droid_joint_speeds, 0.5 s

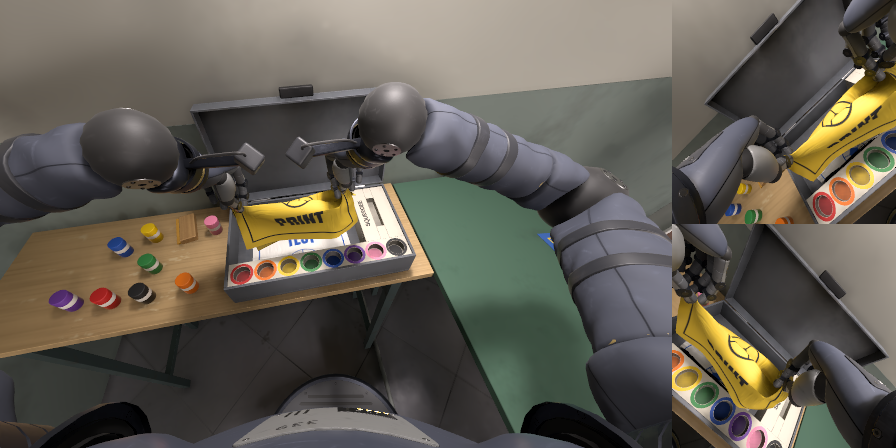R joints 78 25 -65 120 56 -97 61, 469 -7 219, -1 -1 -100, 92 38 -1, 0, tips 9 52 119, 21 45 123, 4 65 126, -12 51 122, -27 53 109. L joints 86 57 -71 138 64 -95 77, 432 181 217, -1 0 -100, -100 -1 1, 0, tips 17 -46 122, 22 -58 125, 4 -51 124, -13 -51 122, -27 -53 109. Torso joints 693. Base. Head 0 52. Camera 125 1 558, 62 0 -79, 0 -100 0

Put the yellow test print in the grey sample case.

[-0.18, 0.01, -0.13, -0.05, -0.15, 0.13, -0.01, 1.00, 0.000, 0.000, 0.000, 0.000, 0.000, 0.000, 0.000, 0.000, 0.000, 0.000, 0.000, 0.000, 0.000, 0.000, 0.000, -0.20, 0.07, -0.18, -0.02, -0.23, 0.21, 0.00, 1.00, 0.000, 0.000, 0.000, 0.000, 0.000, 0.000, 0.000, 0.000, 0.000, 0.000, 0.000, 0.000, 0.000, 0.000, 0.000, 0.000, 0.000, 0.000, 0.000, 0.00, 0.00]
